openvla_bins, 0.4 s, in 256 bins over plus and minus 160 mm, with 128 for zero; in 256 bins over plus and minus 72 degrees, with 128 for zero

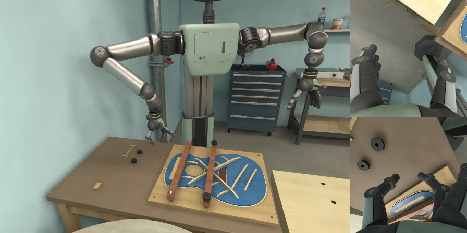R -103 138 1142, 2 91 41, 78 -27 56, 40, tips 0 -30 144, 23 102 129, 0 28 146, -23 102 130. L 655 -57 1050, 3 91 41, -98 10 -14, 126, tips 0 76 145, 23 -74 147, 0 -74 147, -23 -74 147. Base. Camera 670, -3 -91 -41

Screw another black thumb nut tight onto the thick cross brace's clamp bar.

74 148 140 127 109 119 80 128 128 128 128 128 128 128 128 128 128 128 128 128 128 128 128 128 128 255 128 128 128 128 128 128 128 128 128 128 128 128 128 128 128
